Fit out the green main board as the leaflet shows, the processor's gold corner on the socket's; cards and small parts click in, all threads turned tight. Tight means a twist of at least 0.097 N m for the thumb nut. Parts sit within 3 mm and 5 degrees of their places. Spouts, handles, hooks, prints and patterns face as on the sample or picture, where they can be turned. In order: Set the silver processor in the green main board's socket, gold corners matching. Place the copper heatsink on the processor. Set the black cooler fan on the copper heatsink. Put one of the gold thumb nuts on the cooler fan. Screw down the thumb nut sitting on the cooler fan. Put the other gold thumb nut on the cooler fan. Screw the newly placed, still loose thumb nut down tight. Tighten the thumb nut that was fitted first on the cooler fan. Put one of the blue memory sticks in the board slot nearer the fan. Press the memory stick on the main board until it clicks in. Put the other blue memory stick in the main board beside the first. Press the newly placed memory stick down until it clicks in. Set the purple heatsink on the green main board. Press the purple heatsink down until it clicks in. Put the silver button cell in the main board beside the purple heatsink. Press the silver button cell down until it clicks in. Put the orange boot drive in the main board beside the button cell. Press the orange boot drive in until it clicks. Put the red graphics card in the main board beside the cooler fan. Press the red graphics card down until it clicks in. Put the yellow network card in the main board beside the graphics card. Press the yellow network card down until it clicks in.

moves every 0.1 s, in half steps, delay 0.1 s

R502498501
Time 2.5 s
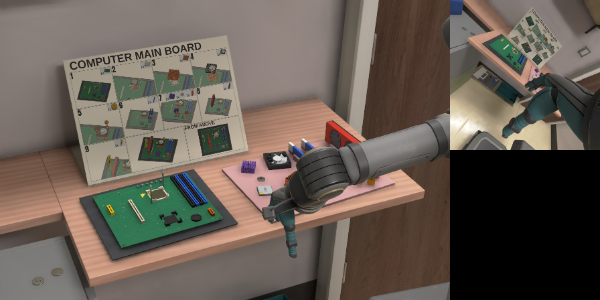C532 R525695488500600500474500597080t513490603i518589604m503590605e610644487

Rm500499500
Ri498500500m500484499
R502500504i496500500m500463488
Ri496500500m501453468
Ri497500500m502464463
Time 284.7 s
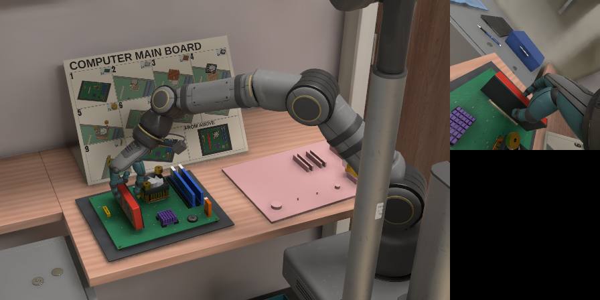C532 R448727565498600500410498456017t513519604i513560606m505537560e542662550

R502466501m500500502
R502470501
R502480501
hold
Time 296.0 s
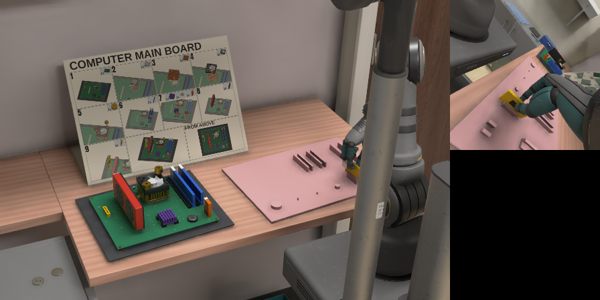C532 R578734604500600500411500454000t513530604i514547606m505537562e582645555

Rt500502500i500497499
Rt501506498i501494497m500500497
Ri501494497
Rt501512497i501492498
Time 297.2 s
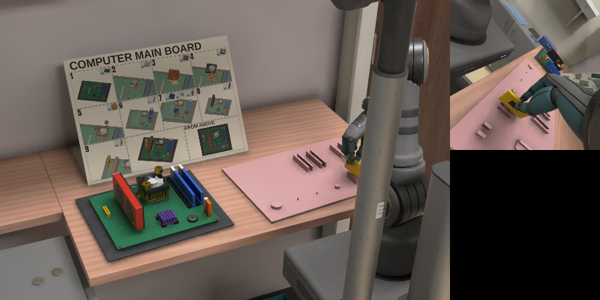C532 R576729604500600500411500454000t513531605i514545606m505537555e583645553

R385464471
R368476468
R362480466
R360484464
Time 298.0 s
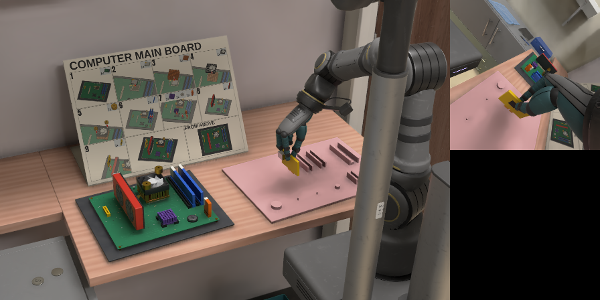C532 R538721593501600500412500453000t513531605i514545606m505537555e586643542

R360484464500502500500
R360484464
R362484466
R362484466500502503500
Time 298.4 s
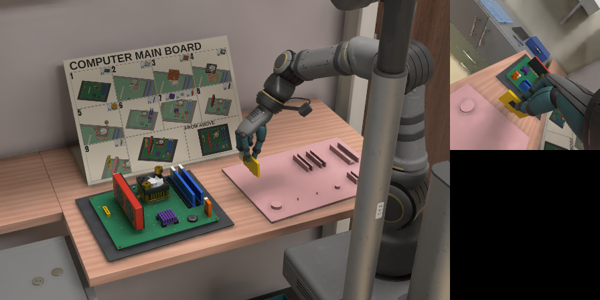C532 R512718587501600500411501454000t513531605i514545606m505537555e581643544

R360484467
R359484466
R359484466
R359484466e416532513
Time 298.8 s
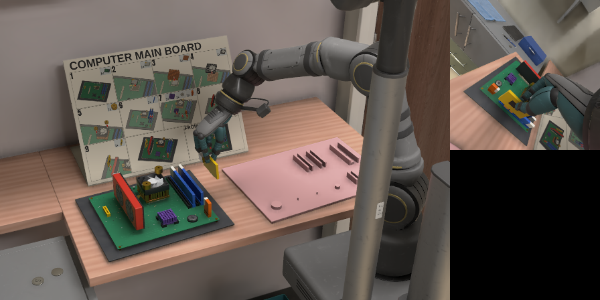C532 R490715580501600500411501455000t513531605i514545606m505537555e571645547

R360484467
R360484467
R360484467
R360484467
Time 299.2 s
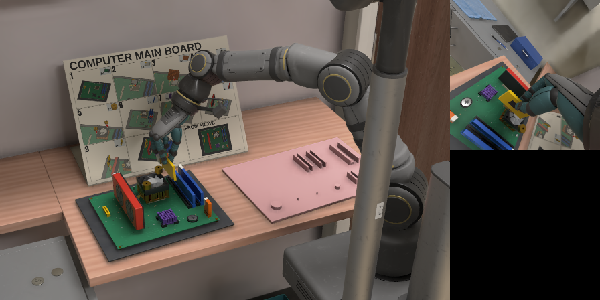C532 R467712574501600500411501455000t513531605i514545606m505537555e557651550

R362488468
R366508469502502501500
R380536471
R414572479
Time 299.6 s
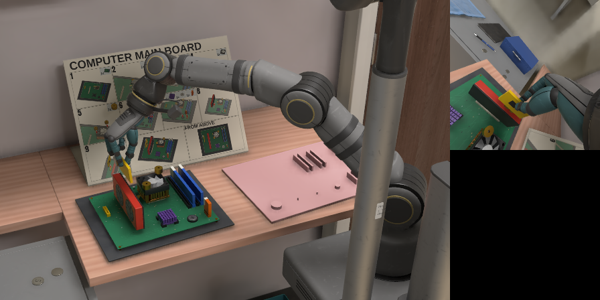C532 R444711568501600500411501455000t513531605i514545606m505537555e540664552

R448592489
R478588499
R493566502499500502500
R500538503
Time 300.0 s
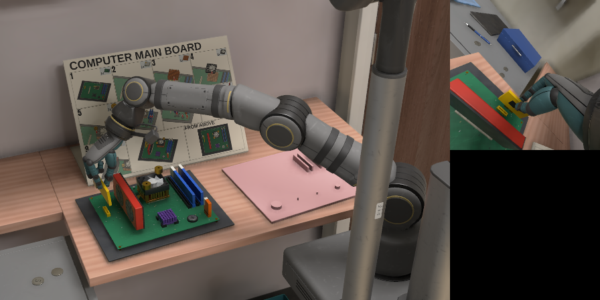C532 R435724566501600500411501455000t513531605i514545606m505537555e531678553

hold
hold
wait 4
R504498501
hold
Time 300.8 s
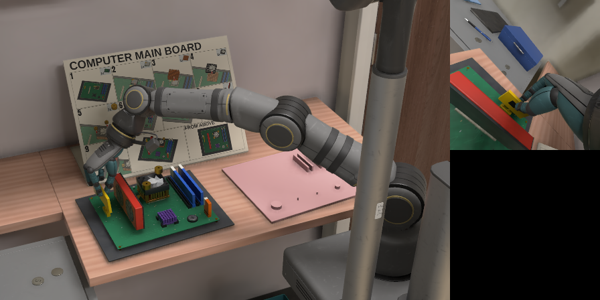C532 R435728566500600500411500455000t513531605i514545606m505537555e531678554

hold
hold
hold
R502498501500502503500
R503500502498502506500
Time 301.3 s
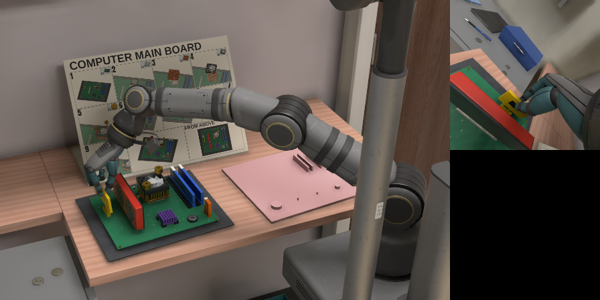C532 R435728566500600500411500455000t513531605i514545606m505537555e531677554

R503502502496502512500
R505504504495502514500
R505506504496502512500
R504506501
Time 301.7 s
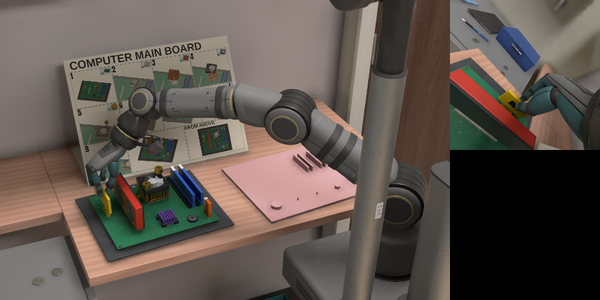C532 R435728566494600498410494456000t513531605i514545606m505537555e533674554

R502506501
R502508501
R502508501
R502508501
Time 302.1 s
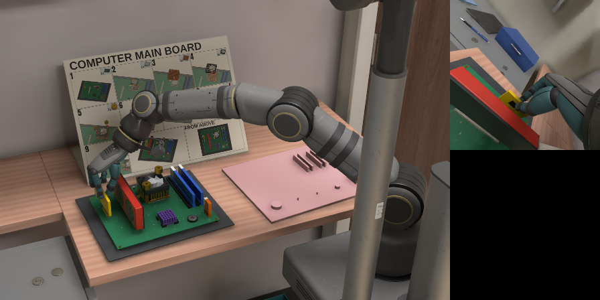C532 R435730566492600498410492457000t513531605i514545606m505537555e534673554

R502506501
hold
hold
Rt501507498i501493498
Rt500502499i500498499
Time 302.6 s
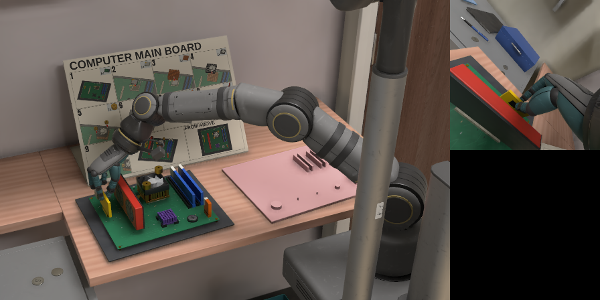C532 R435731566492600498410492457000t513532605i514545606m505537555e534673554

Rt500499500i500501500
Rt500499500
Rt500499500i499503501
Rt500498500i499504501
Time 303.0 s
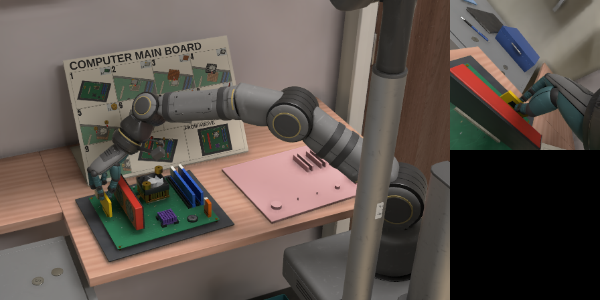C532 R435731566492600498410492457000t513529605i514545606m505537555e534673554

Rt501495500i499510500m500500501
Rt500494500i499509499m500500504
Rt500497500i499506499m500500502
Rt500500499i500502499m500500502
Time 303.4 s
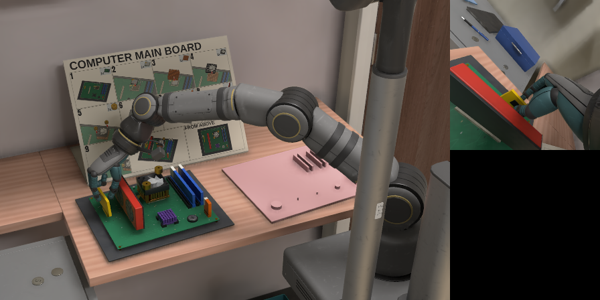C532 R435731566492600498410492457008t513524605i513553606m505537557e534673554

Rm500500502
R502488501
R502480501m500500502
R502470501m500500502
R503470500
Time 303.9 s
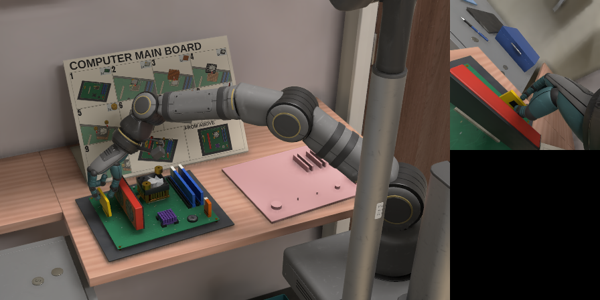C532 R435730566492600498410492457007t513525604i513553605m505537560e534673554

R502478501m500500502
hold
R502496501
hold
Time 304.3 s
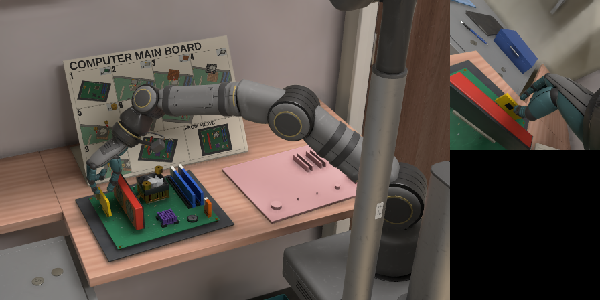C532 R435726566492600498410492457007t513525604i513553605m505537562e534672554

hold
R502500501500500497500t500504500i500496500
R500502503501500496500
R498504503503500492500i500496500
R496504505504500491500t500503500i501496500
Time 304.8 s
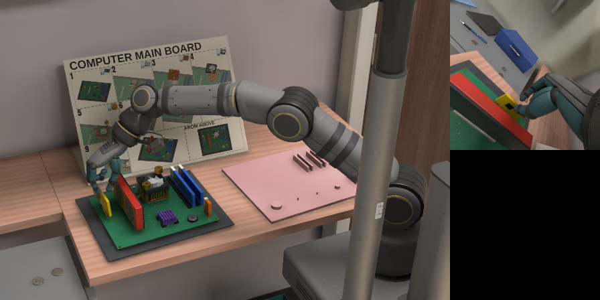C532 R435726566494600498410493457002t513528604i513550605m505537562e534673554

R496502505504500491500t500503500i501496500
R498504503501500491500t499503500i500496500
R499504502t499503500i500496500
R502506501t499503500i500496500
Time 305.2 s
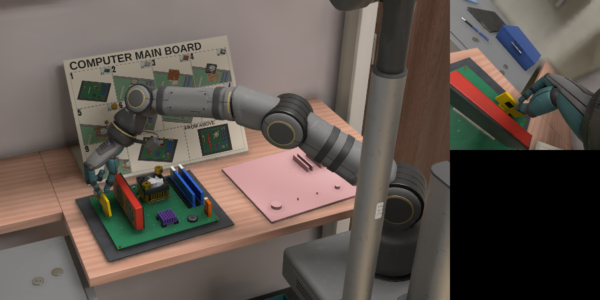C532 R435727567499600500410499457000t513531604i514546605m505537562e531677554

R504506501t500504501
R508506499t500504500
R507508498t501502499i501497499
R504510498t501505497i501492497m500500499
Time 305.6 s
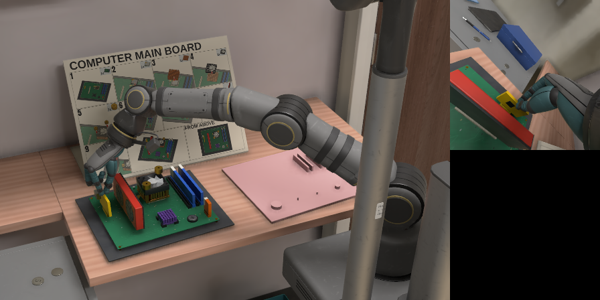C532 R435728567500600500410499457000t512534605i514544606m505537562e531677554

R503510500t501506497i501491497m500500497
R502510501501500498500
Rm500500497
Rm500500497
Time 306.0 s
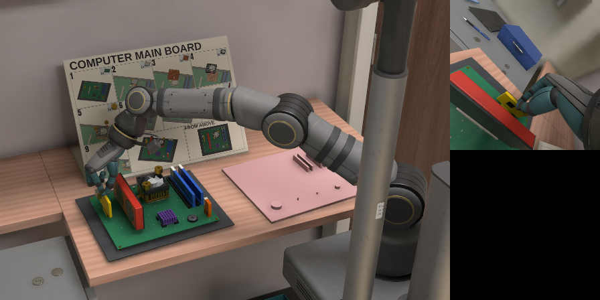C532 R435728566499600500410499457000t512533604i514541605m505537559e531677554

Rt501508498i501494498
Rm500500497
Ri501494498
R502512501t501509498m500500498
R500516503
R500520503m500501499
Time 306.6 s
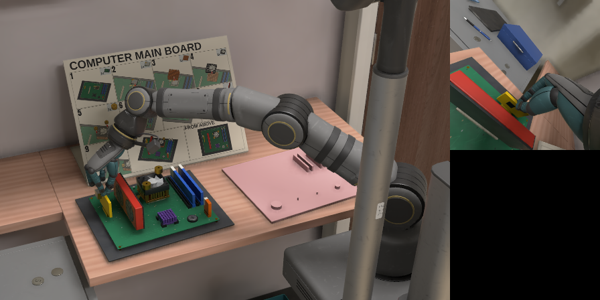C532 R435728566500600500410500457000t512533605i514541605m505537555e531677554

R502522504
hold
hold
hold
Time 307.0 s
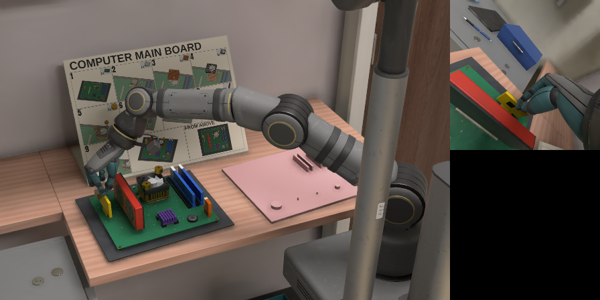C532 R435729566499600500410499457000t512533605i514541605m505538554e531677554

R502524504
R502528504
R502532504
R502534504
hold
R502534504
hold
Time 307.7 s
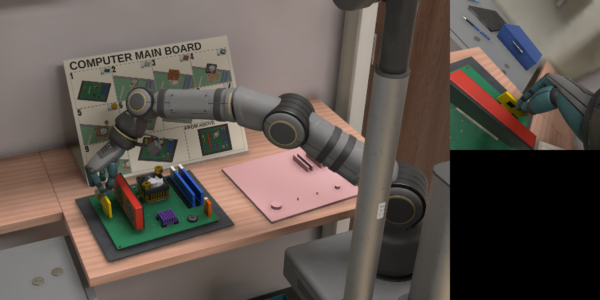C532 R435729566498600500410499457000t512532605i514540605m505538554e531677554

hold
R500536503
R500538503
R502542504
R502542504
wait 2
R502536504
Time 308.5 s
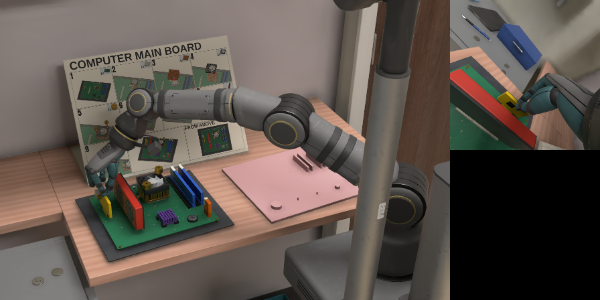C532 R435729566498600500410498457000t512532605i514540604m505538554e531677554

R502530504
R502518504
R502502504
R500478503500504497500e500494490
R500452503498510499500e503486485
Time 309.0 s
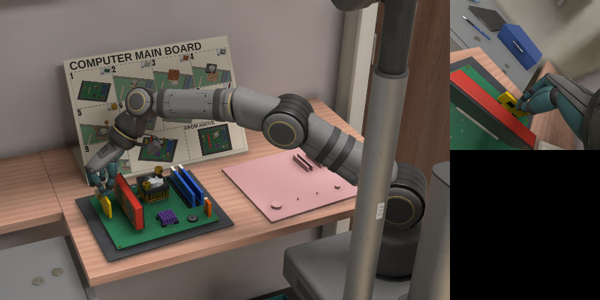C532 R436729566500600500410500457000t512533605i514541605m505538554e531677554

R500434503500524500500t501510497i501492497e509472477
R502430501500536500500t501505499i500498500m500499502
R503438502500546500500m500499504
R502442501500550500500i500499500m500499505
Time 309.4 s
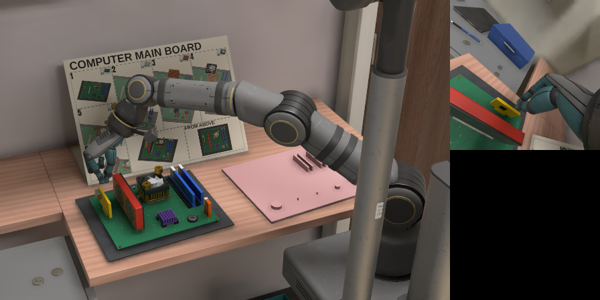C532 R435719567500600500405500470000t512533605i514541605m505537555e532674551

R502444501500550500500t501504499i500499500m500500504
R502444501500548500500t501507498i501497499m500500503
R502448501502540501500t501508498i501494498m500500501
R502456501502530501500t501505499i501496499m500500499
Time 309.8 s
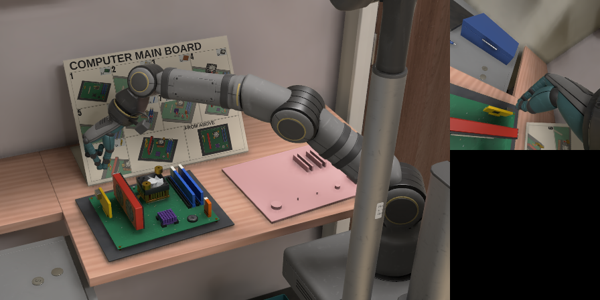C532 R435710567500600499400500497000t512534605i514542605m505537560e535668545

R502470501502518501500t501504499i500498499m500500499
Rt501503499i500499500m500500501
hold
Rt501503499
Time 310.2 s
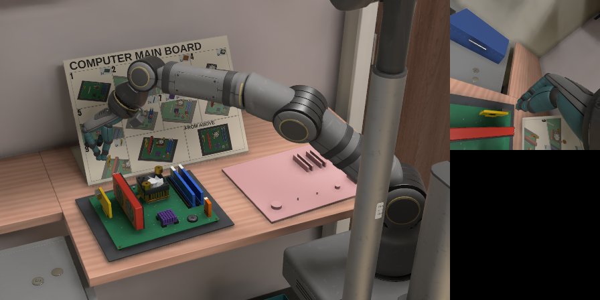C532 R435706567500600500400500508000t512533605i514542605m505536560e536667542

Rt501504498i501498499
Rt501505498i501497499
Rm500500499
Rt501504499i499500500
R503502502i499500500m500500501
Rt500505498i500498499m500500501
Rt501506498i501496498m500500499
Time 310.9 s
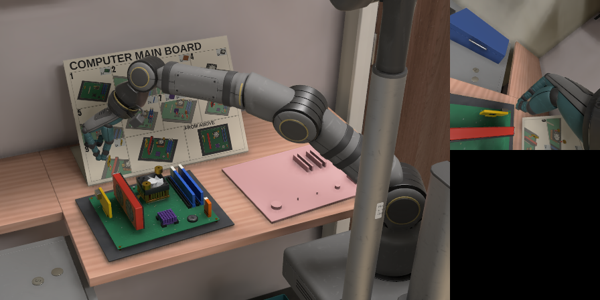C532 R435706567500600500400500508000t512534605i514543605m505536561e536667542

Rt501505498m500500498
Ri501496499m500500497
hold
hold
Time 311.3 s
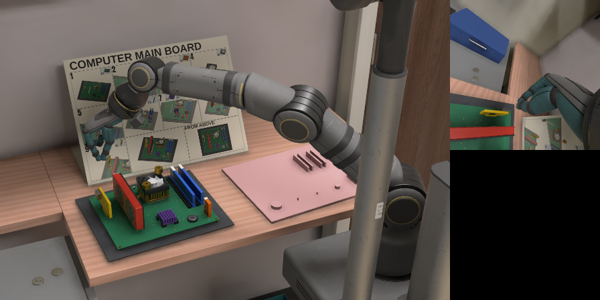C532 R435706567500600500400500508000t512535604i515543606m505537558e536666542

R512498504t501500500i500500499
R526498504t500485502i498516503m500500502
R556496509498498499500t500468501i498532502m500500504
R585496513498496499500t500465499i498534500m500500504
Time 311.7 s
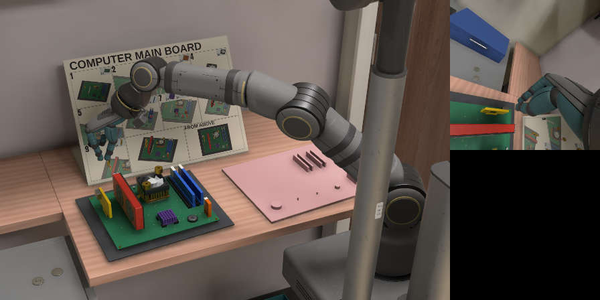C532 R438706567500600500400500508003t512527605i514549607m505536559e537665542

R613494516498494499500i500526497
R629494517500492500500t500488498i500514497
R637494516500490500500i500508498
R640496518501490498500
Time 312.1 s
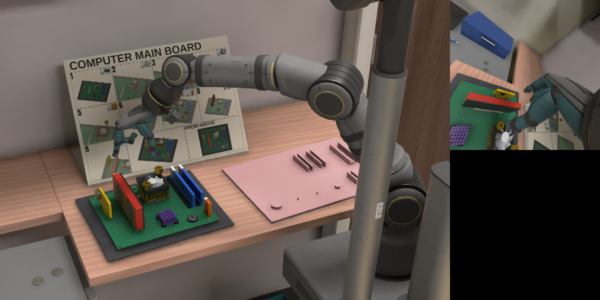C532 R455705569499600500400499504046t512498604i513577607m505536562e551653541

R640496518500490497500
R639496520500490497500t501501500i500503498
R639496520500488497500i500503498
R641494521498488499500i500503498
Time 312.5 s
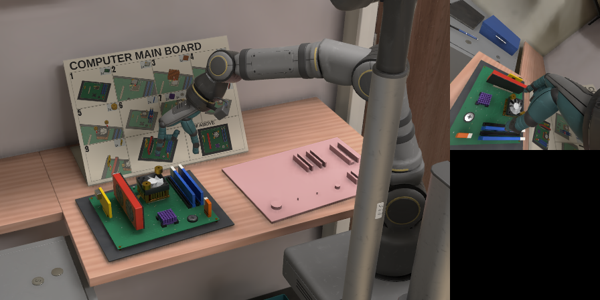C532 R477705572499600500400499499047t513497604i513578607m505537562e570645541

R641494521498490499500i500503498
R638494522498490499500i500503498e616502498
R629496520500492497500i500503498
R617496519500492497500i500503498
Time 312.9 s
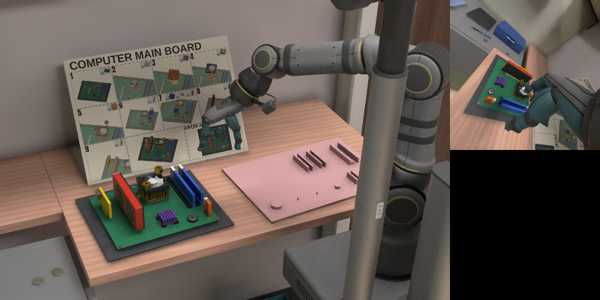C532 R500704575499600500400499493046t513498604i513577607m505537562e589643540

R591496515i500504498
R565496510i500504498
R535498506i500504498
Ri500504498
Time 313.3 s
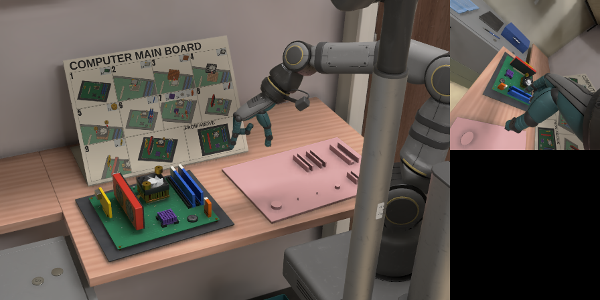C532 R514703577500600500401500490046t513498604i513577607m505537562e603645539

Ri500504498
Ri500503498
Ri500503498
Ri500503498
Ri500504498
Ri500504498
R499498504i500504498
Ri500504498
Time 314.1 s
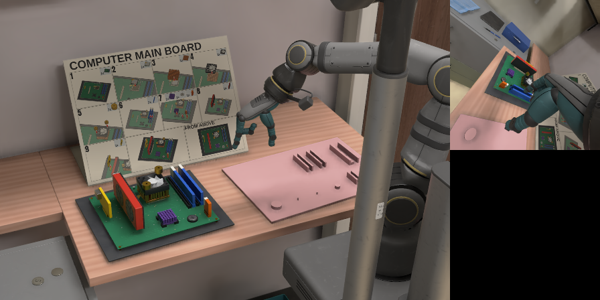C532 R515703578500600500401500490046t513498604i513577607m505537562e604645539

Ri500503498
Ri500503498
Ri500503498
Ri500504498
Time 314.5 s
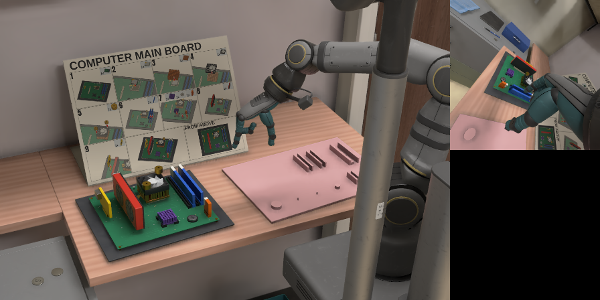C532 R515703578500600500401500490046t513498604i513577607m505537562e604645539

Ri500504498
Ri500504498
Ri500504498
Ri500504498
